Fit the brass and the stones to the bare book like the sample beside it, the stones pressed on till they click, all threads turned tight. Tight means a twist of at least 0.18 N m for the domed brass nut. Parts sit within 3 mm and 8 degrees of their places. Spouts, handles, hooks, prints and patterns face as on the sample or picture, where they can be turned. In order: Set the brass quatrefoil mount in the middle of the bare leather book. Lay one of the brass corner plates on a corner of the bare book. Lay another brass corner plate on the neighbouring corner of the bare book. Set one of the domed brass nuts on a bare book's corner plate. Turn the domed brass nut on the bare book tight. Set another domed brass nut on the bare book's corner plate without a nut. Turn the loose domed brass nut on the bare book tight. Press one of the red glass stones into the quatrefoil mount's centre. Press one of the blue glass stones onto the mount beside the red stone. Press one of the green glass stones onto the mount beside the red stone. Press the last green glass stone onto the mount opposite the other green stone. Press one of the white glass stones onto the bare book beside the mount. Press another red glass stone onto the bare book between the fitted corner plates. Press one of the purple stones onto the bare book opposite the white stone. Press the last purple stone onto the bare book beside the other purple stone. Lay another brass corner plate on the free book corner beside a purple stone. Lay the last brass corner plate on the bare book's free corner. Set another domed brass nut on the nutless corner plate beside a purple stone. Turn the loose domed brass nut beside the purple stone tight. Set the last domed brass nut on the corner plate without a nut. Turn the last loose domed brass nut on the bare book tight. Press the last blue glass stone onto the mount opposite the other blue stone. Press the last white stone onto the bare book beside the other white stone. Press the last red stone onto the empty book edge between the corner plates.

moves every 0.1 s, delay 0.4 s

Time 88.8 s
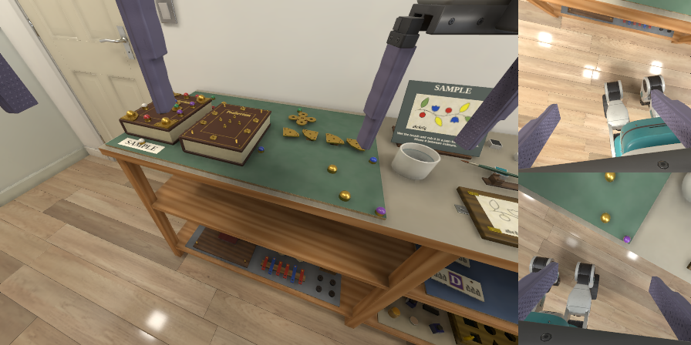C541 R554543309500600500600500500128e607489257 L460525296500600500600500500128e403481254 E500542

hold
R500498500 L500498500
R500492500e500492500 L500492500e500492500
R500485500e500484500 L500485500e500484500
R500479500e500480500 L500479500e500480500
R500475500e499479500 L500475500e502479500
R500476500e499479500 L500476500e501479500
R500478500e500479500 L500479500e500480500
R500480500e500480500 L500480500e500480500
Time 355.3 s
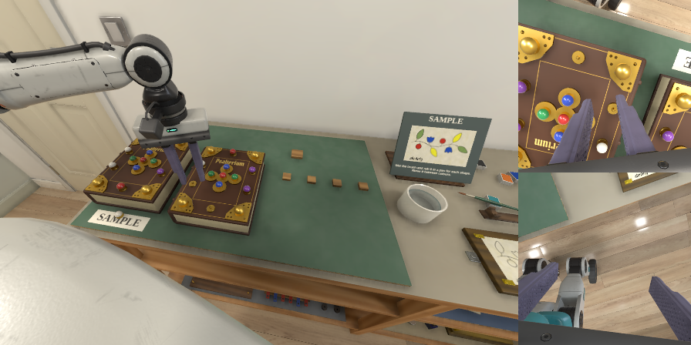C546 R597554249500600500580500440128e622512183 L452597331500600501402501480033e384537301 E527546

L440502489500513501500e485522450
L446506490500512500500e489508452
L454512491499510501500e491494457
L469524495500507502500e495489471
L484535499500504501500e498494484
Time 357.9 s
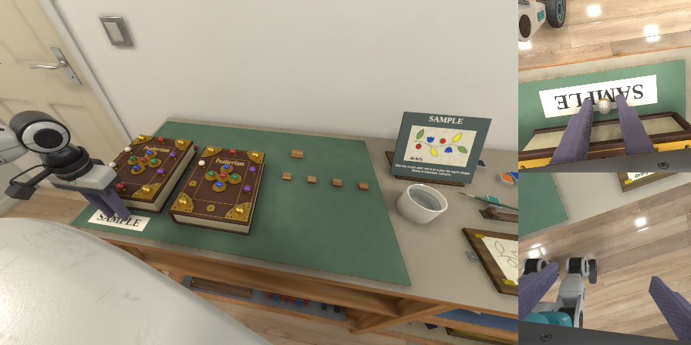C546 R597554249500600500580500440128e622512183 L405622322499600500401499516033e367546258 E527546

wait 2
L500490500
L500478500e500503498
L500466500e500506498
L501458500
L506458501
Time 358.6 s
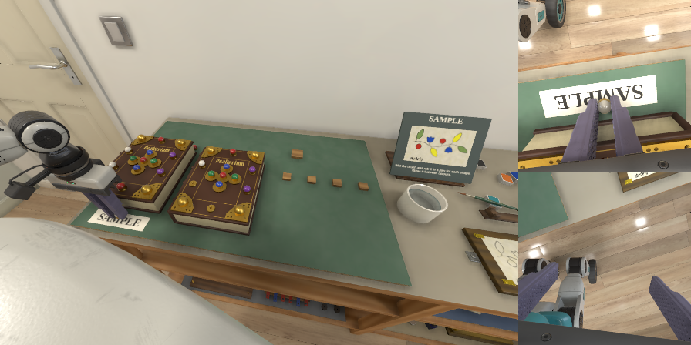C546 R597554249500600500580500440128e622512183 L405620322500600500401500517018e367546257 E527546

L515463504
L531477510
L546491515
L555498518
L559500519
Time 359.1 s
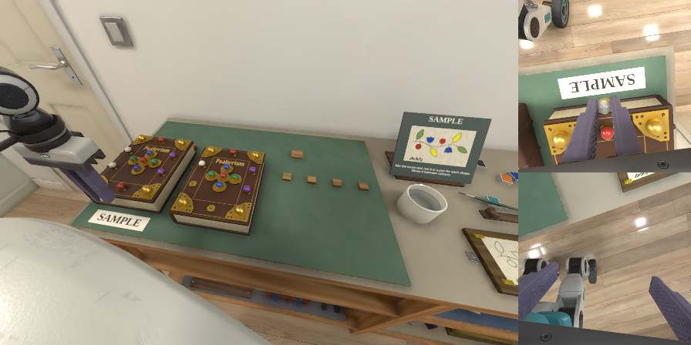C546 R597554249500600500580500440128e622512183 L408599323500600500401500517018e367546261 E527546

L561500520
L559501519
L550505516
L538509512
L522513507
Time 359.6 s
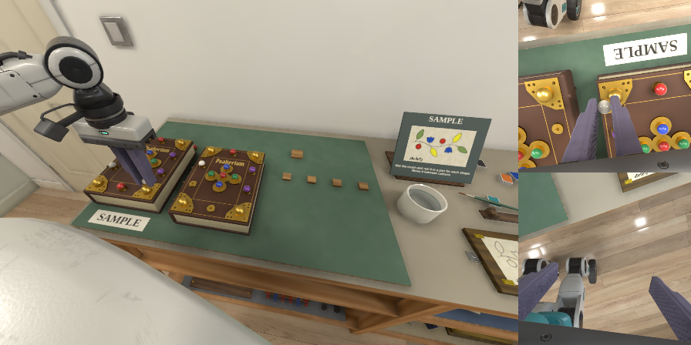C546 R597554249500600500580500440128e622512183 L434597331499600500401499517018e373542284 E527546

L508514503
L501509501
hold
L500500500
hold
